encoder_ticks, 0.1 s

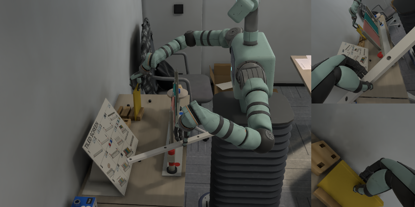R joints 66 52 -70 87 66 -70 84, 593 -216 184, 1 0 -100, 100 -8 1, 6, tips 13 28 105, 18 46 105, 4 46 106. L joints -7 68 41 100 150 -128 -6, 301 498 332, 0 0 -100, -54 84 0, 17, tips 12 -27 106, 18 -56 105, 4 -57 107. Torso joints 343. Base. Camera 258 1638 1146, 10 -86 -49, -99 -10 -4
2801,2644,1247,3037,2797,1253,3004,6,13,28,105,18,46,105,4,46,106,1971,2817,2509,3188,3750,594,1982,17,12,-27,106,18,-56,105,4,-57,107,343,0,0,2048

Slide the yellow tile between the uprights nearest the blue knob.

2801,2644,1247,3038,2797,1252,3004,0,12,44,100,18,42,104,4,40,103,1970,2817,2509,3188,3750,594,1982,3,12,-42,102,18,-49,103,4,-48,104,343,0,0,2048
